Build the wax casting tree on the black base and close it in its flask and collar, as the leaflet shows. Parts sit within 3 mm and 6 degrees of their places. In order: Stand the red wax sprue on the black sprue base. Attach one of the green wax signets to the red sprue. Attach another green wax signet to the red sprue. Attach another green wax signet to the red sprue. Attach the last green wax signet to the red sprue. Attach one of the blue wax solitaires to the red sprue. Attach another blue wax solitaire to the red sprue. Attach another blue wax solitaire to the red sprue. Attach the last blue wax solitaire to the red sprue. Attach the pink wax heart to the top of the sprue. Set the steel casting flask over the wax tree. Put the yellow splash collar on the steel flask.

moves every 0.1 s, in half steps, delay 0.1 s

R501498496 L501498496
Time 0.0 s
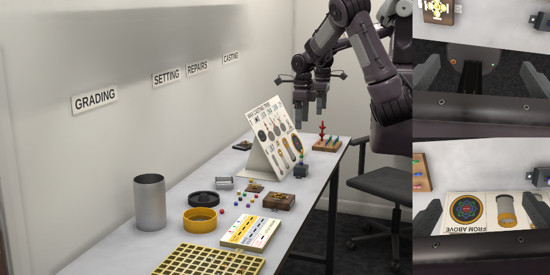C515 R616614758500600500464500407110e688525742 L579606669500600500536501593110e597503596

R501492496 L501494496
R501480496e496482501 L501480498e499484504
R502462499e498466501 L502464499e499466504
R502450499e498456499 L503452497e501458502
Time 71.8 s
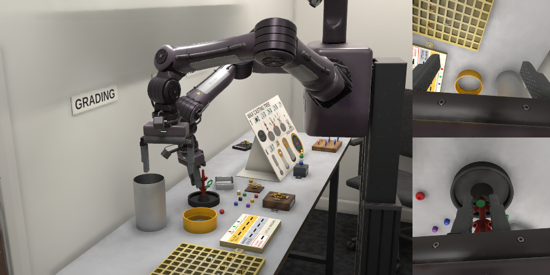C515 R486655650516598509445501584021e527552686 L471606552501600499402501519110e538520523

hold
hold
hold
hold
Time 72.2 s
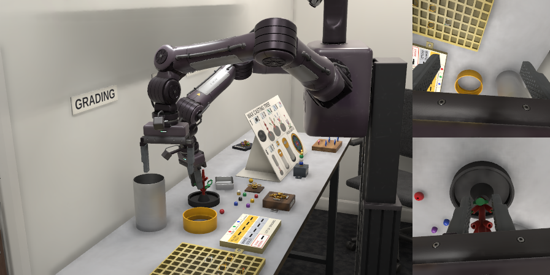C515 R486656650516598509445501584028e527552686 L471606552501600499402501519110e538520523

hold
hold
R502480501
R497460497498500501500
R488442490489504503500
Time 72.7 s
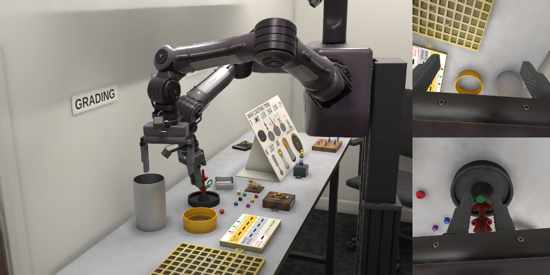C515 R485653650515598509445501584028e527551686 L471606552501600499402501519110e538520523

R483430485476510506500
R480412482462514508500
R483394487454518510500
R505388504451520511500
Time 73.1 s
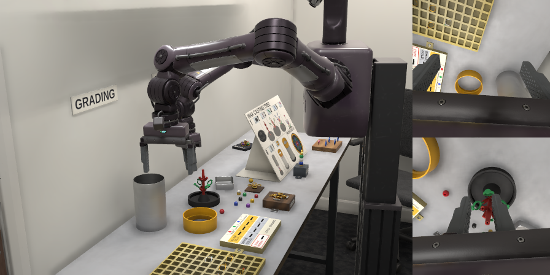C515 R481636646510599486452517586028e529544698 L471606552501600500402501519110e538520522

R531392523449522511500
R553406540452522509500
R568424553456522508500
R581438560459522507500e633530627
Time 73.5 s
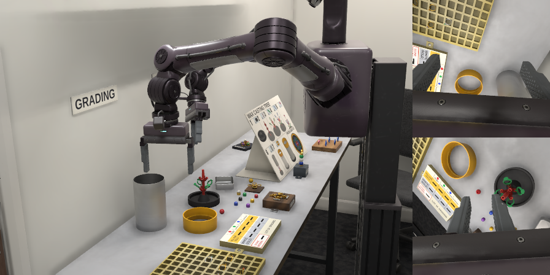C515 R488613652497587451463544582028e544543731 L471606552501600499402501519110e538520522

R587450566460522503500
R592460572464522502500
R597470577468522501500
R596478579475520501500
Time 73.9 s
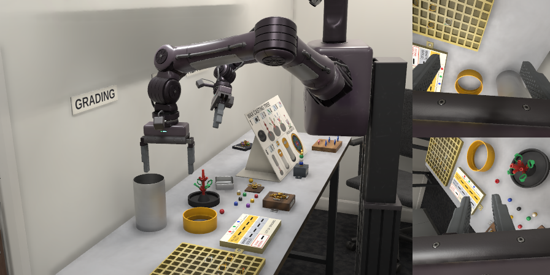C515 R504603665484572432473563573028e578550756 L471606552501600499402501519110e538520522

R598484582479520502500
R598490582481520501500
R599496582486520498500e669508460
R598502582490518497500e649508442
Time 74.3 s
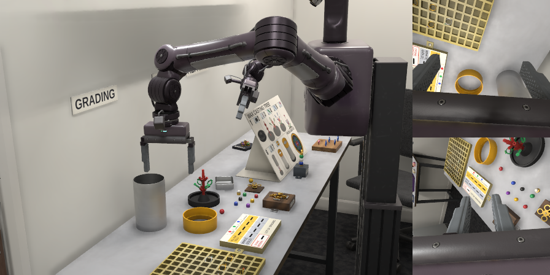C515 R528599686470559425485575565028e620553758 L471606552501600499402501519110e537520523

R598506582492518498500e635504428
R599510584495516496500e612492421
R598514586497516495500e590480424
R598520586498516493500e568468430
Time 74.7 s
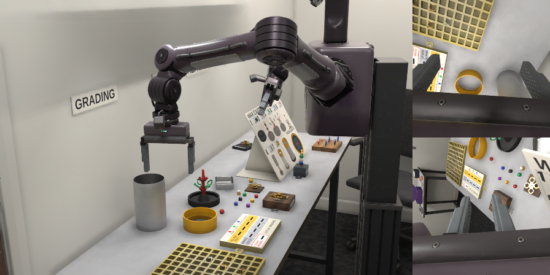C515 R546600702461555427493578562028e651553741 L471606552501600499402501519110e537520523

R598522586500514494500e548458441
R598526586502512494500e531452455
R598528586504512493500e516446467
R598532586507512491500
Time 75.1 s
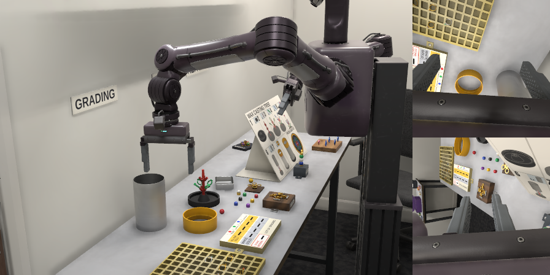C515 R570605723454557432504578563028e664545727 L471606552501600499402501519110e537520523

R598536586508512492500
R598540586510512493500
R598542586513510491500
R596544585515510490500e482474514
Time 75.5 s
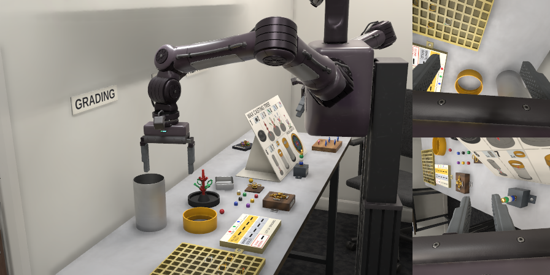C515 R591613742451564441515573567028e663533723 L471606552501600499402501519110e537520523

R596548587519510491500e488488513
R596550587525510492500
R596552585527512491500
R595556585532512490500
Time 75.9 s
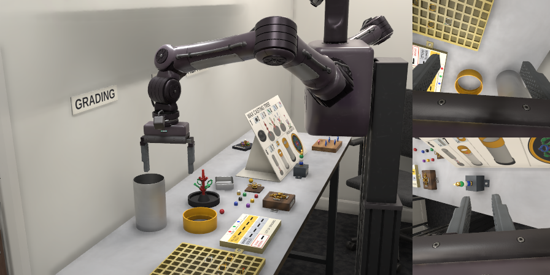C515 R612623761451575456524560576028e660529725 L471606552501600499402501519110e537520523

R590558586536512491500
R588560587539512494500
R588562587543512495500e525546486
R584564586545512494500e528556481
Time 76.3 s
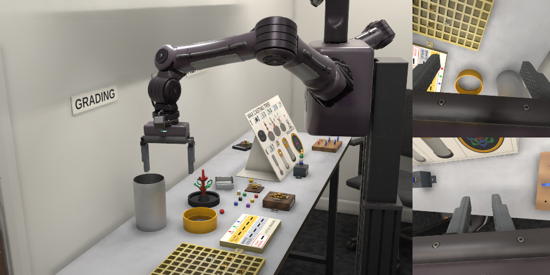C515 R631636780452586483534537587028e662532725 L471606552501600499402501519110e537520523

R580566585545514494500
R568564577540512497500
R549560562534510497500
R523550542524506496500
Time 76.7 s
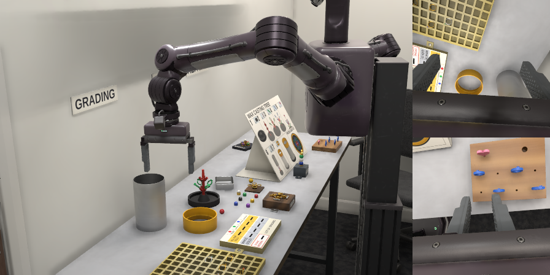C515 R647650798454588514542508590028e667545722 L471606552501600499402501519110e537520523

R502536521513502497500
R493520509
hold
R501500498500502500500
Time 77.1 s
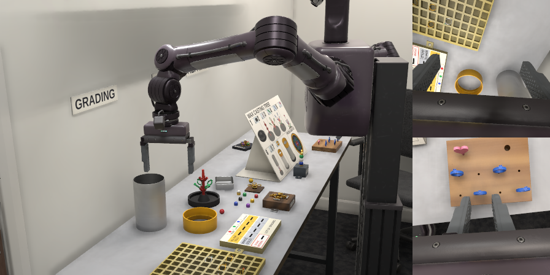C515 R648656802455587522544500590028e667552722 L471606552501600499402501519110e537520523

R503498497
hold
R499504498
R494512498
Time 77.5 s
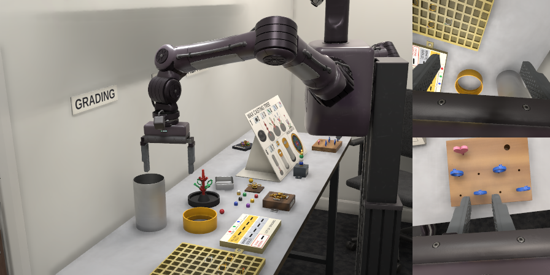C515 R648656802455587522544500590028e667553722 L471606552501600499402501519110e537520523

R491520502
R491524504
R488524505
R488522505
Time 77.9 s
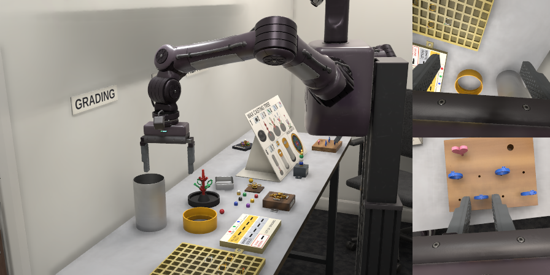C515 R646661803455587522544500590028e667555723 L471606552501600499402501519110e537520523

R493514502
hold
hold
R501498498502500501492
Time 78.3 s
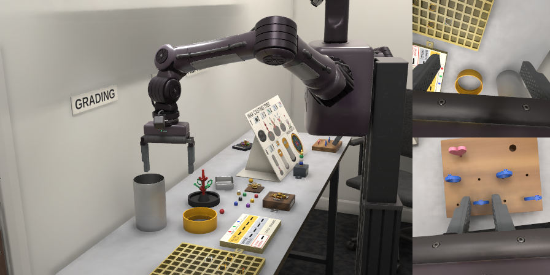C515 R644664803455587522544500590028e665558725 L471606552501600499402501519110e537520523

hold
hold
hold
R502498499
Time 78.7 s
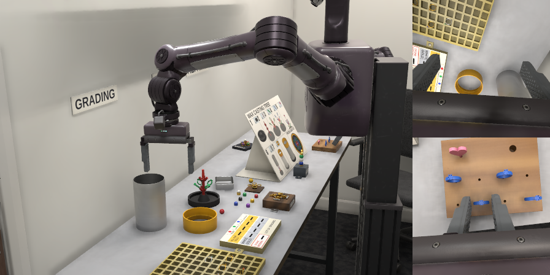C515 R644664803455586523544500590021e666558725 L471606552501600499402501519110e537520523

hold
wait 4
R499498496
hold
hold
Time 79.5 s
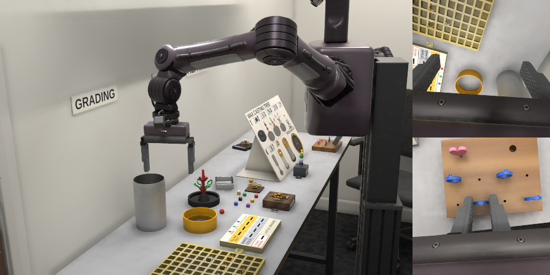C515 R644664803455586523544500590021e666558724 L471606552501600499402501519110e537520523

hold
R501484496
R501468496e509486490
R500460492496500501500
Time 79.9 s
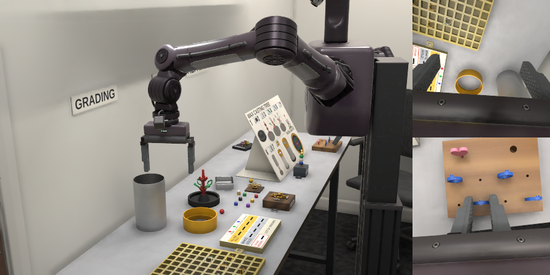C515 R644664803455586523544500590021e666557724 L471606552501600499402501519110e537520523

R492458483491498504500
R477454458479494509500
R459452430466490511500
R446448412457488511500
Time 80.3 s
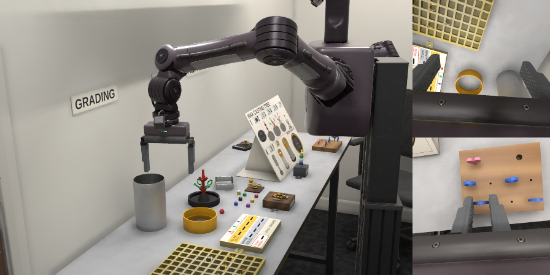C515 R642653798452587514543508590021e667550723 L471606552501600499402501519110e537520523

R436444401454486510500
R431444397452486507500e481456517
R431444399451486505500e477466523
R428442403452484501500e472466527
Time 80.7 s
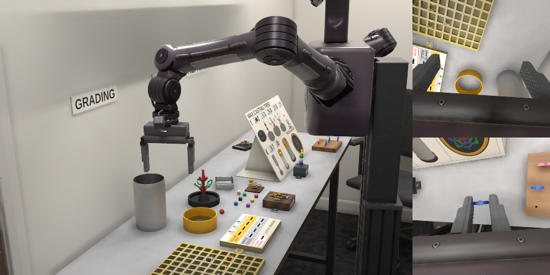C515 R628642778447583481533540585021e664539725 L471606552501600499402501519110e537520523

R427440405455484498500e470466527
R425440406457486496500e473474523
R422440407460486493500e475482522
R420442409465484492500e478490521
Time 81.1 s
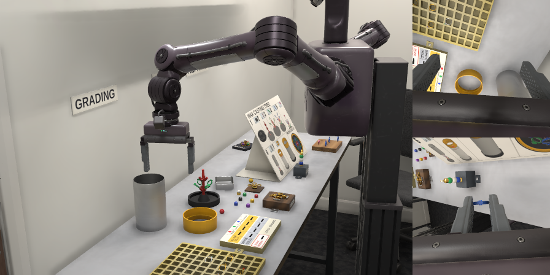C515 R614631760451573453526564572021e658532730 L471606552501600499402501519110e537520523

R421442413469486493500e478490519
R418442416473488494500e485496515
R415442418476490495500e495514511
R410446421482492499500e506536508
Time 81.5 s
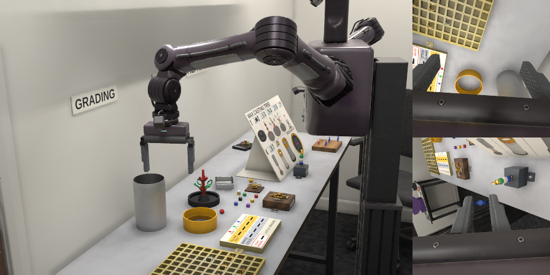C515 R593617739462560429524580555021e655530733 L471606552501600499402501519110e537520523

R409448424484494504500e510552507
R407450426488498507500e513564506
R402454429493500510500e508572508
R397460429498502516500
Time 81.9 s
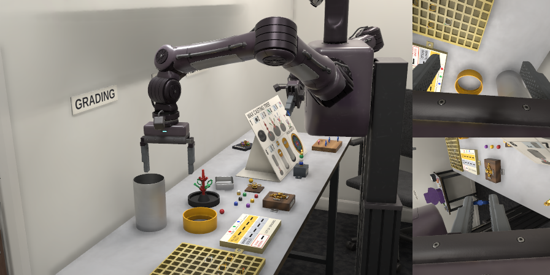C515 R573605722465550421521586546021e657540734 L471606552501600499402501519110e537520523

R395464431500506521500
R392470432504508524500
R390476434506510523500
R388482433510512524500e451540540
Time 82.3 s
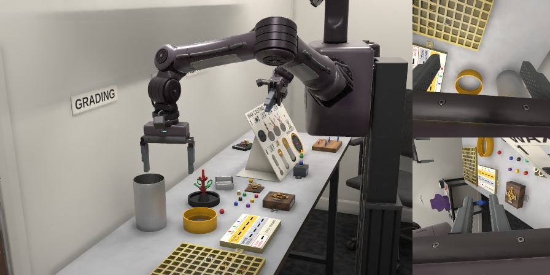C515 R550598707457546422510588546021e655554738 L471606552501600499402501519110e537520523

R387490435514512523500
R389500436520512518500
R391512436523510515500
R393524437527508508500
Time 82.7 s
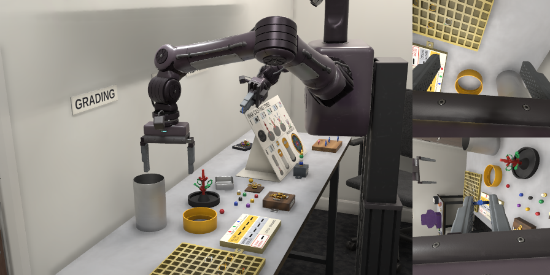C515 R525596692446546430501584555021e640558749 L471606552501600499402501519110e537520523

R397534438531508500500
R407544440534504491500
R416552445536502483500
R425556448538500475500
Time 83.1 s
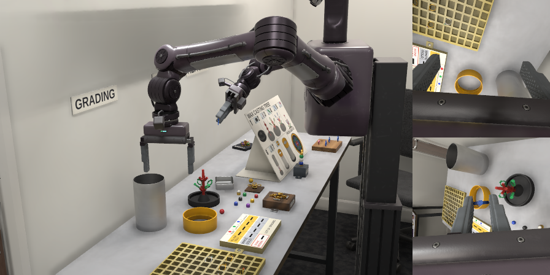C515 R503603678444561444504570572021e603552760 L471606552501600499402501519110e537520523

R435562450538498469500
R445566453538496463500
R454568458537494458500e337464385
R463568461535494456500
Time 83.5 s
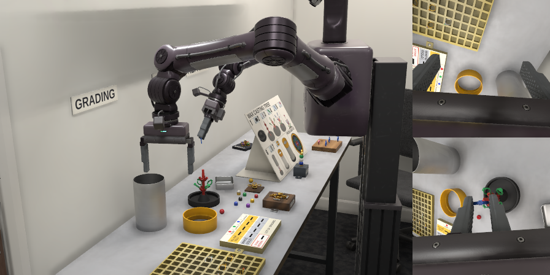C515 R487618667463585463515545588021e562545748 L471606552501600499402501519110e537520523

R475566464534494453500
R485564467530494454500
R492560471524496459500
R500554477520496464500e447524350
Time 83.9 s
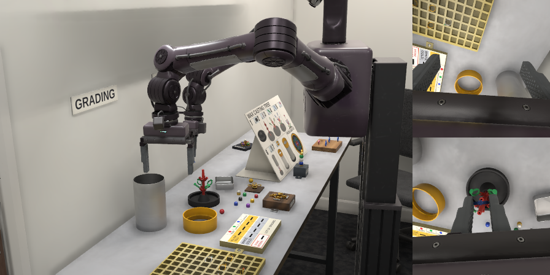C515 R481633659498599485521515597021e536542717 L471606552501600499402501519110e538520522

R510538486513496477500e472514394
R514520494507498491500e490506454
R512510501502500499500e497504482
hold
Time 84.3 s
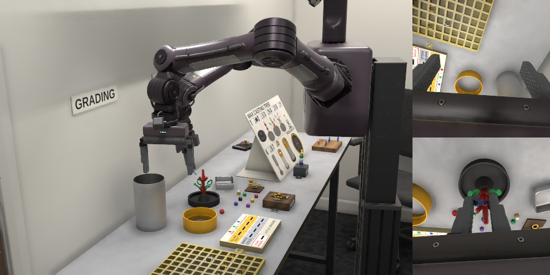C515 R481642654517598496520500598021e528545697 L471606551501600500402501519110e538520522

hold
hold
R506504502499498498500
R512508503497498495500
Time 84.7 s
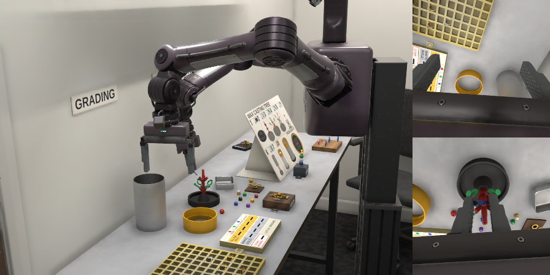C515 R482642655517599496520500598021e528545696 L471606552501600499402501519110e538520522

R515508504
R514508502
R513510499
R513510499500500500507
